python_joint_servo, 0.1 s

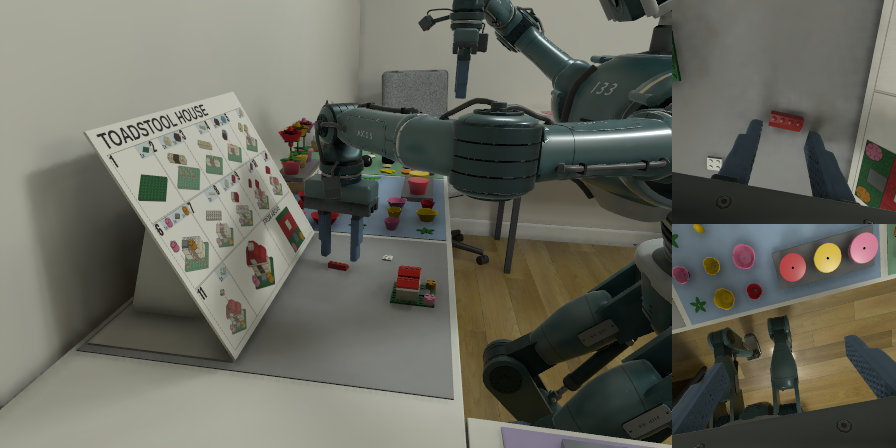R joints 133 53 -96 116 -53 104 -114, 329 -208 258, 0 0 -100, 0 -100 0, 110. L joints 92 37 -94 89 92 -88 130, 511 177 29, -1 0 -100, 98 -20 0, 41. Torso joints 250. Base. Camera 367 942 363, 18 -92 -35, -98 -20 1
right.servo_j([2.325, 0.926, -1.668, 2.021, -0.932, 1.821, -1.985])
right.gripper.move(0.110)
left.servo_j([1.602, 0.645, -1.635, 1.546, 1.602, -1.528, 2.273])
left.gripper.move(0.041)
torso.move(0.250)
base.move(0.000, 0.000, 0.000)

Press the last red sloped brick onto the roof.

left.servo_j([1.600, 0.648, -1.636, 1.548, 1.600, -1.526, 2.272])
